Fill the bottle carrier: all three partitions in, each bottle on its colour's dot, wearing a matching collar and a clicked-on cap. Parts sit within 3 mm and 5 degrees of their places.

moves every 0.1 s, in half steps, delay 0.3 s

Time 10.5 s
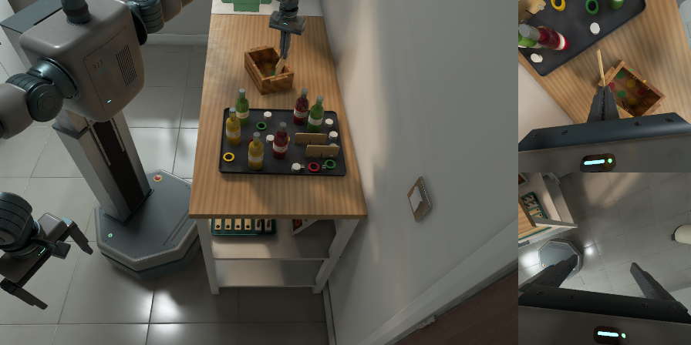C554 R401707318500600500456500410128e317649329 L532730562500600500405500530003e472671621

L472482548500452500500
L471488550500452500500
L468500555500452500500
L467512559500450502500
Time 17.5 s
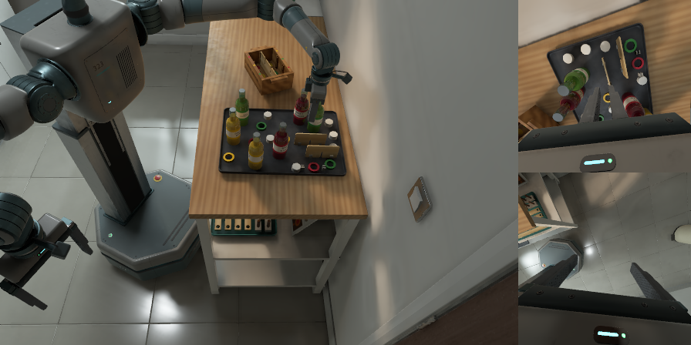C554 R401707318500600500456500410128e317649329 L560745477499600501493501400020e516673552

L516532461
L508516482500496498500
hold
hold
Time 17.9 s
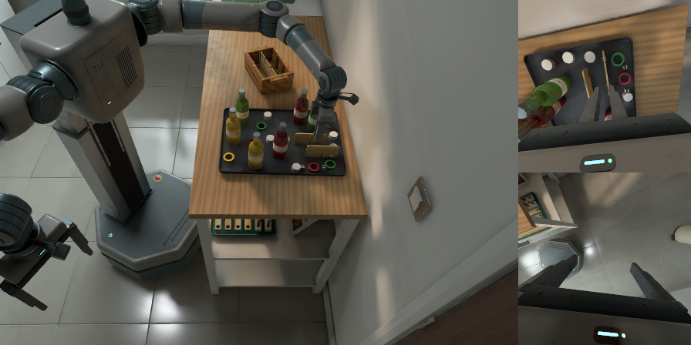C554 R401707318500600500456500410128e317650329 L563752467499600500500500400020e517678538

L499500502
hold
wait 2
L499498504
L499498506
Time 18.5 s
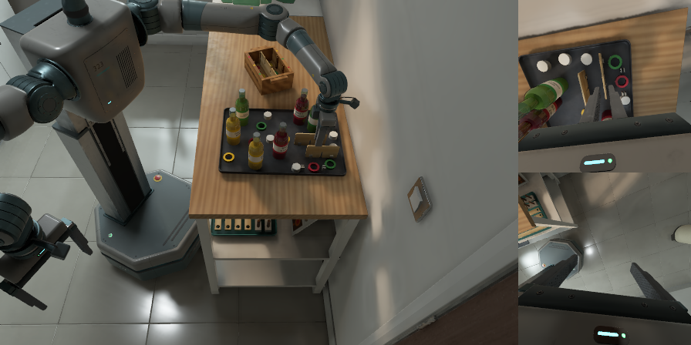C554 R401707318500600500456500410128e317650329 L564753466500600500501500400020e517678537

hold
hold
hold
L499520502
L499542502500502500500
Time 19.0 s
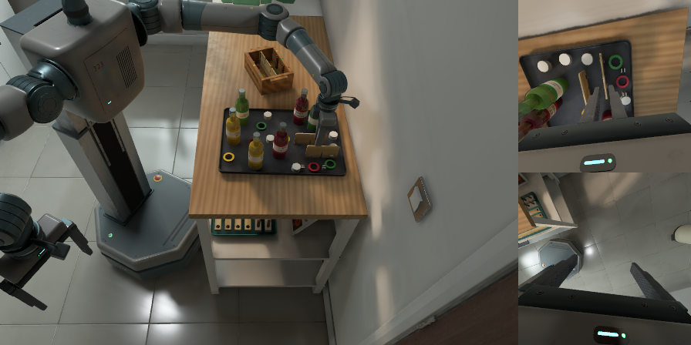C554 R401707318500600500456500410128e317650329 L564753466500600500501500400020e517678537

L499556502
L499550502
L499532502
L499516502
hold
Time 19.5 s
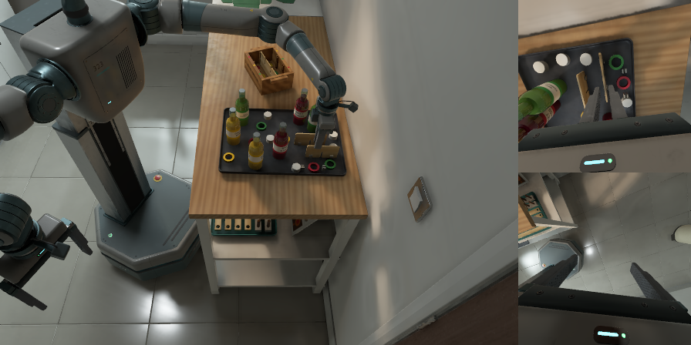C554 R401707318500600500456500410128e317650329 L564760466500600501500501400020e517682536

L499500502500500500480
hold
hold
hold
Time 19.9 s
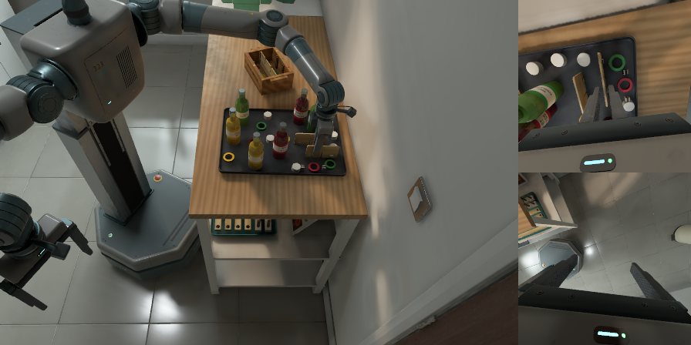C554 R401707318500600500456500410128e317650329 L564763466500600500500500400004e517683536

L499496504
L499478504
L499452504
L495420512
L491398521500498500500
